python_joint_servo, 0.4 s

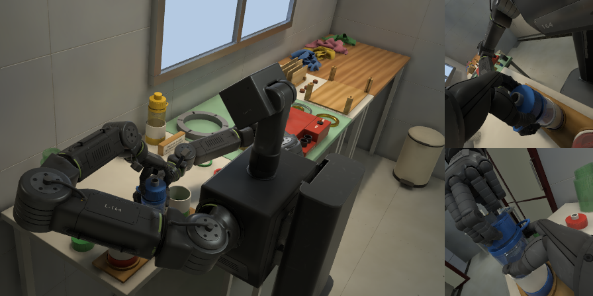R joints 64 57 -85 123 139 -26 4, 347 -4 924, -62 72 -31, 76 65 0, 61, tips 14 3 105, 20 77 106, 4 76 105, -8 36 47, -18 35 43. L joints 108 37 -97 120 126 -56 -38, 344 1 986, 0 0 -100, 38 92 0, 54, tips 17 -5 105, 19 -73 105, 4 -71 105, -9 -36 47, -18 -35 43. Torso joints 635. Base. Camera -254 817 1736, 39 -77 -51, -85 -52 13
right.servo_j([1.110, 0.988, -1.481, 2.144, 2.421, -0.458, 0.063])
right.gripper.move(0.061)
right.move_thumb(0.014, 0.003, 0.105)
right.move_index(0.020, 0.077, 0.106)
right.move_middle(0.004, 0.076, 0.105)
right.move_ring(-0.008, 0.036, 0.047)
right.move_little(-0.018, 0.035, 0.043)
left.servo_j([1.884, 0.644, -1.685, 2.095, 2.204, -0.970, -0.663])
left.gripper.move(0.054)
left.move_thumb(0.017, -0.005, 0.105)
left.move_index(0.019, -0.073, 0.105)
left.move_middle(0.004, -0.071, 0.105)
left.move_ring(-0.009, -0.036, 0.047)
left.move_little(-0.018, -0.035, 0.043)
torso.move(0.635)
base.move(0.000, 0.000, 0.000)

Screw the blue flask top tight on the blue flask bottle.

right.servo_j([1.108, 0.981, -1.474, 2.128, 2.432, -0.484, 0.053])
right.gripper.move(0.063)
right.move_thumb(0.014, 0.002, 0.105)
right.move_index(0.020, 0.078, 0.106)
right.move_middle(0.005, 0.078, 0.105)
left.servo_j([1.883, 0.645, -1.685, 2.095, 2.204, -0.971, -0.662])
left.gripper.move(0.056)
left.move_thumb(0.018, -0.004, 0.105)
left.move_index(0.019, -0.074, 0.105)
left.move_middle(0.004, -0.072, 0.105)
